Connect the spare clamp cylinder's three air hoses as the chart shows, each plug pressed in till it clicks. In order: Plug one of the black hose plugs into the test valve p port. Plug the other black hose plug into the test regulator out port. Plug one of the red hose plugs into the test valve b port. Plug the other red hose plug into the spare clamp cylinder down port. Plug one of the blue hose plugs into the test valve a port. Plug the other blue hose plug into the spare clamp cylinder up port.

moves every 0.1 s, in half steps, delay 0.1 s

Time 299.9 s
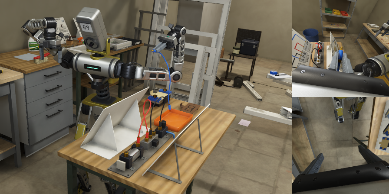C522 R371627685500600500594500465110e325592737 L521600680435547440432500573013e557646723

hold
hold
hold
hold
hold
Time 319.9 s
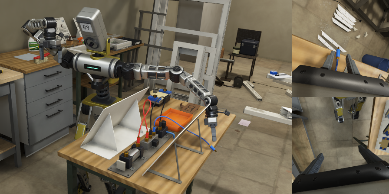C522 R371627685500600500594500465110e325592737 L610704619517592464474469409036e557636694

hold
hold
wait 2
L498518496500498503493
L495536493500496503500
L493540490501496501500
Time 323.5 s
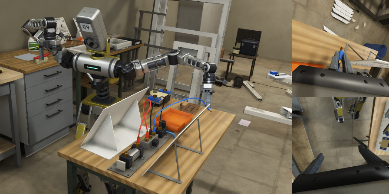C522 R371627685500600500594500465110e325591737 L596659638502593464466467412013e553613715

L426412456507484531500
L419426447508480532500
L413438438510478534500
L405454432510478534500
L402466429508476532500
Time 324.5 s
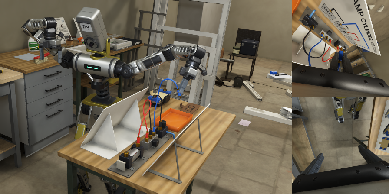C522 R371627685500600500594500465110e325591737 L550635606464589472519477405013e544603687

L408540429502476518500
L412548430502478518500
L414556431501478517500
L417564434501478514500
L421568438499480513500
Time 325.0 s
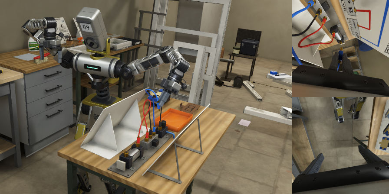C522 R371627685500600500594500465110e325591737 L522648585456583466545488411013e538604674

L425572439500480511500
L427578441500480511500
L430584443499482510500
L436586449499482510500
L445584457500484508500
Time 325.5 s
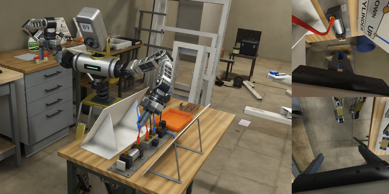C522 R371627685500600500594500465110e325591737 L503667571453579460559494419013e532608663

L456578465502486507500
L472560477500488506500
L487540488500492503500
L496518496
L499506499500498500500
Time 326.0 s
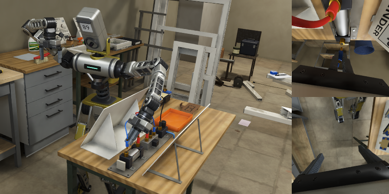C522 R371627685500600500594500465110e325591737 L492686563453577456568500427013e526615653

hold
hold
hold
L499504499496500504500
L499508499493500507500
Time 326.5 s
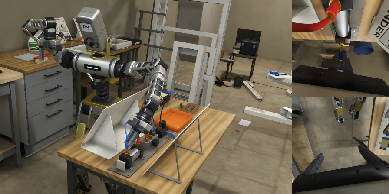C522 R371627685500600500594500465110e325591737 L492686562453576456569500427013e526616653

L500510500495500506500
L500508500
L500508500
L501510499
L501512499
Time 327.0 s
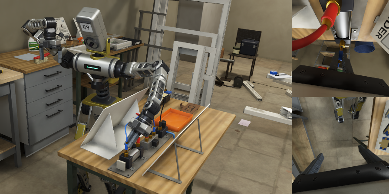C522 R371627685500600500594500465110e325591737 L492689562450573454568500427013e528619653

L500512500
L500512500
L500514500
hold
hold
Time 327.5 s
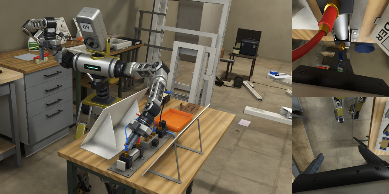C522 R371627685500600500594500465110e325591737 L492690562450573453569500427013e528620653

L499520499503500497500
L497530497504500496500
L497534497504500496500
L496542496507500495500
L497546497
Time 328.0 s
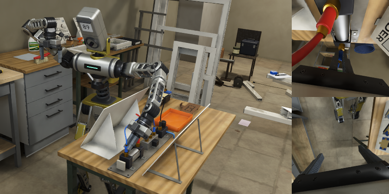C522 R371627686500600499594500465110e325591737 L492692562451573453569500427013e527621651

L497548497508500494500
hold
hold
hold
L499538499507500495500
L500532500506500497500
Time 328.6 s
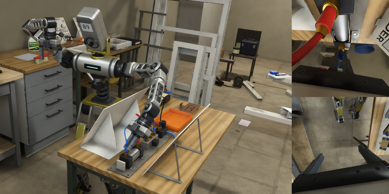C522 R371627686500600499594500465110e325591737 L491692562451574454569500427013e527621651

L499538499507500495500
L497546497507500493500
L497550497
L497552497
L497552497
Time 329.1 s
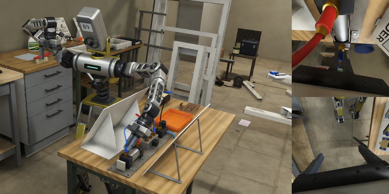C522 R371627686500600499594500465110e325591737 L491693562451573453569500427013e526621651

L497550497510500493500
hold
hold
hold
L501522501504502498500
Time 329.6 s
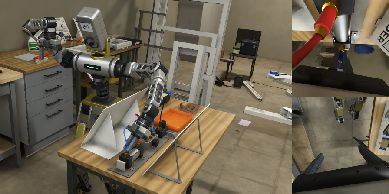C522 R371627686500600499594500465110e325591737 L491693562452574454569500428013e526621650

L504500504500502503500
L503496506e513500509
hold
hold
L504500504
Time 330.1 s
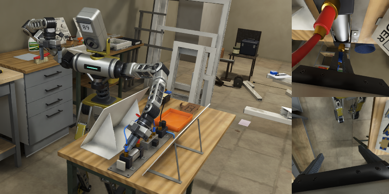C522 R371627685500600500594500465110e326592737 L491692562450573453568500427013e528621652

L504500504
hold
L503504506
L501520501504498496500
L500536500507500493500
L499544499507500493500
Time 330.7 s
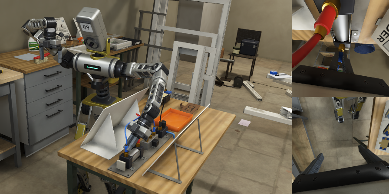C522 R371627685500600500594500465110e326591737 L491693562451573453569500427013e528621652

L499548499508500494500
L499552499508500494500
L499554499
hold
hold
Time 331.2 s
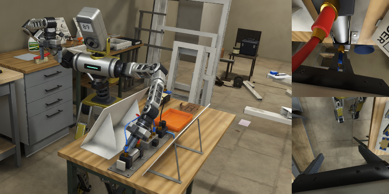C522 R371627686500600500594500465110e325592737 L491695561452575454569500428013e526622650

hold
hold
L500538500
L503520503503500500500
L506500505499500504500
L505496507
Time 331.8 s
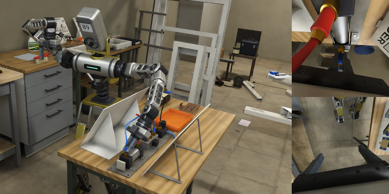C522 R371628684500600500594500465110e325592737 L491694562450573454569501427013e527622651

L505496507500500500500
hold
hold
hold
L503500506500502500510
L503500506501500499508
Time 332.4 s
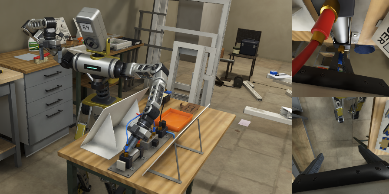C522 R371627684500600500594500465110e326591737 L491694562450573453569500427014e528622652

L503498503501500499500
hold
L499498499501500499500
L500492500503500497500
L500488500503500494500
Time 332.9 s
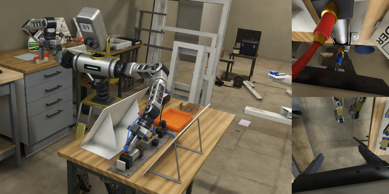C522 R371627685500600500594500465110e325591737 L492694562451574454569501427021e528621652

L500490500504500496500
L499492501503500497500
hold
hold
L500500500
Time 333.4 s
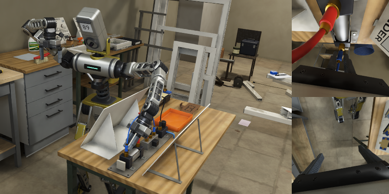C522 R371627685500600500594500465110e325591737 L492691563453576456569500427021e526618652

L500500500500500500479
hold
hold
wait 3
L500508503503500497500
L503518506
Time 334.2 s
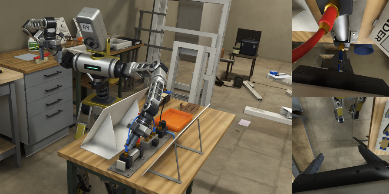C522 R371627685500600500594500465110e325591737 L492691562453576455569500427013e526618652

L506526505506500497500
L507534507507500495500
L506538508508500494500
L509542508
hold
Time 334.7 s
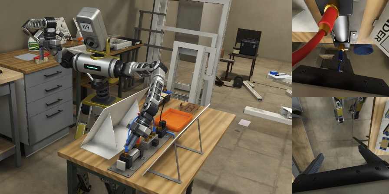C522 R371627685500600500594500465110e325591737 L492692562454576455569498428013e526619651

hold
hold
L509542508512500492500
L507542507515500489500
L509544508514502488500
L509540508512502490500
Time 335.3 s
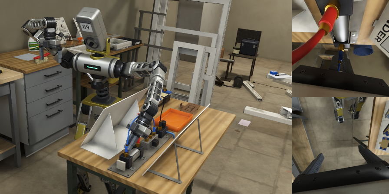C522 R371627685500600500594500465110e325592737 L492693562455578456569499428013e524619650

L509534508
hold
hold
L506514505503500497500
L503496503500500500500
L501492501500500500500
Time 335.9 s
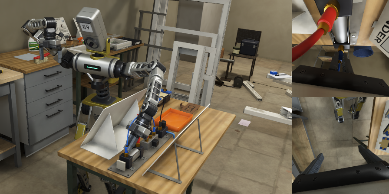C522 R371628685500600500594500465110e325592737 L492693562456579458568499427013e523618650

hold
hold
hold
L501496501
L501498501500500500540
L501500501500500500540
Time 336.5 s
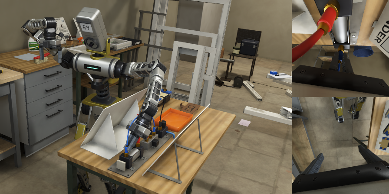C522 R371627685500600500594500465110e326591737 L492693562456579457568499427013e524618650

L501500501500500500540
L500500500500500500526
hold
hold
L501500501
L513498501
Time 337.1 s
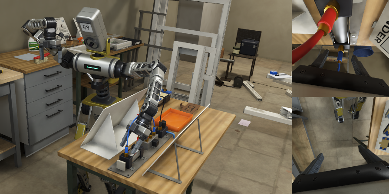C522 R371627685500600500594500465110e325591737 L492693562456579457568499427072e524618650

L525496499
L538494497
L549492494
L555490491
L558486488
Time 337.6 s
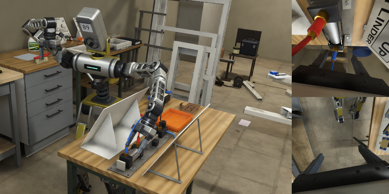C522 R371627685500600500594500465110e325592737 L502692562456579457568499427072e527620651

L553482489
L546480494
L532484497
L520488499
hold
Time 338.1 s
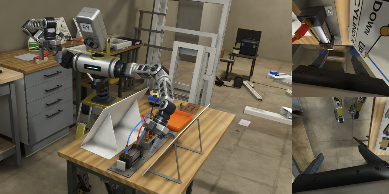C522 R371627685500600500594500465110e325591737 L514687560456579457568499427072e528623651

L503500500
hold
hold
L506492500499500499500
L511482500498498496500
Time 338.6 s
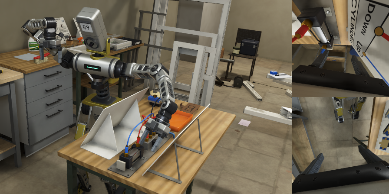C522 R371627685500600500594500465110e325592737 L515686559456579457568498427072e528623652

L523466502497496492500
L533450503494496489500e515474522
L540434510498500496500
L546422518503502506500
L552418532505506507500
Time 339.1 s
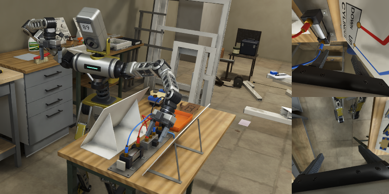C522 R371627685500600500594500465110e325592737 L523673561460580455569494428072e530618655

L554420547506508505500
L556430569504510498500
L556446584504512493500
L555462594504512493500
L553474596504514493500
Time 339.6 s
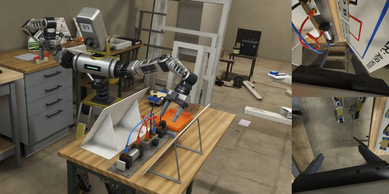C522 R371627685500600500594500465110e325592737 L540653581457582462562496422072e541612670

L551482601504516493500e539490579
L549488606503516494500e533490582
L548494610503516497500e530498579
L547500611503518503500e524502577
L544506611503518506500
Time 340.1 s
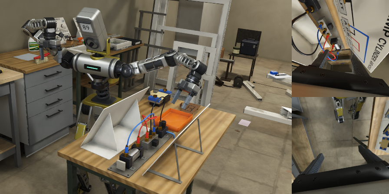C522 R371627685500600500594500465110e325592737 L554650610454583469550496414072e550611692

L541510612502518507500
L538512612499518510500
L537516610499516513500
L532520603500514511500
L526520592500512508500
